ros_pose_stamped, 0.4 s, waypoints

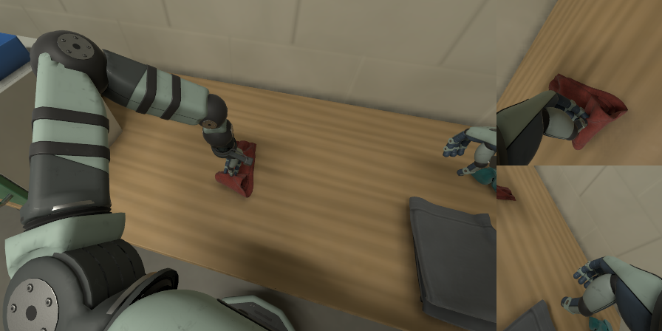R 575 -236 253, -1 0 -100, 90 43 -1, 36, tips 13 15 104, 18 63 106, 3 63 105, -11 64 102. L 449 245 60, -38 -2 -92, -92 -5 39, 0, tips 11 -40 101, 18 -46 105, 2 -45 104, -11 -41 102. Base. Head 26 54. Camera 120 32 652, 52 25 -82, 43 -90 0
right_pose: {position: {x: 0.5751, y: -0.2361, z: 0.2527}, orientation: {x: -0.532, y: -0.847, z: 0.004, w: 0.002}}
right_gripper: {position: 0.0355}
right_thumb: {thumb_x: 0.0126, thumb_y: 0.0150, thumb_z: 0.1044}
right_index: {index_x: 0.0180, index_y: 0.0631, index_z: 0.1055}
right_middle: {middle_x: 0.0031, middle_y: 0.0633, middle_z: 0.1051}
right_ring: {ring_x: -0.0105, ring_y: 0.0641, ring_z: 0.1022}
left_pose: {position: {x: 0.4490, y: 0.2448, z: 0.0599}, orientation: {x: 0.713, y: -0.673, z: -0.134, w: 0.144}}
left_gripper: {position: 0.0000}
left_thumb: {thumb_x: 0.0113, thumb_y: -0.0396, thumb_z: 0.1013}
left_index: {index_x: 0.0178, index_y: -0.0465, index_z: 0.1052}
left_middle: {middle_x: 0.0024, middle_y: -0.0453, middle_z: 0.1043}
left_ring: {ring_x: -0.0110, ring_y: -0.0411, ring_z: 0.1019}
base: {forward: 0.0000, left: 0.0000, turn_left: 0.000}
head: {pan: 0.450, tilt: 0.951}

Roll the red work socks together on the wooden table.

right_pose: {position: {x: 0.5752, y: -0.2362, z: 0.2524}, orientation: {x: -0.532, y: -0.847, z: 0.004, w: 0.002}}
right_gripper: {position: 0.0358}
right_thumb: {thumb_x: 0.0128, thumb_y: 0.0148, thumb_z: 0.1044}
right_middle: {middle_x: 0.0032, middle_y: 0.0633, middle_z: 0.1051}
right_ring: {ring_x: -0.0105, ring_y: 0.0636, ring_z: 0.1022}
left_pose: {position: {x: 0.4712, y: 0.2467, z: 0.0503}, orientation: {x: 0.754, y: -0.626, z: -0.128, w: 0.153}}
left_thumb: {thumb_x: 0.0174, thumb_y: -0.0676, thumb_z: 0.0833}
left_index: {index_x: 0.0163, index_y: -0.0246, index_z: 0.0940}
left_middle: {middle_x: 0.0038, middle_y: -0.0362, middle_z: 0.0996}
left_ring: {ring_x: -0.0110, ring_y: -0.0408, ring_z: 0.1019}
base: {forward: 0.0001, left: 0.0001, turn_left: 0.000}
head: {pan: 0.449, tilt: 0.950}
